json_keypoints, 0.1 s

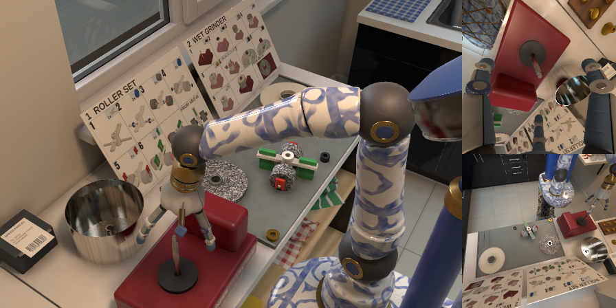R 427 134 1121, 20 1 -98, 98 7 20, 142, tips 0 -84 146, 71 41 147, -71 41 147. Base. Camera -43 658 1961, 40 -62 -67, -84 -55 1
{"arm": {"points": [402.7, 132.8, 1238.6, 348.1, 128.5, 1104.5, 506.3, 140.2, 1137.7], "thumb": [0.0, -84.4, 146.2], "index": [71.1, 40.9, 146.8], "middle": [-71.0, 40.7, 146.8]}, "base": [0.0, 0.0, 0.000]}

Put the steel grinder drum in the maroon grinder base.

{"arm": {"points": [452.3, 126.0, 1249.3, 398.1, 121.5, 1115.1, 556.2, 133.7, 1148.7], "thumb": [0.0, -81.9, 147.4], "index": [71.0, 41.1, 146.9], "middle": [-71.1, 40.6, 146.9]}}
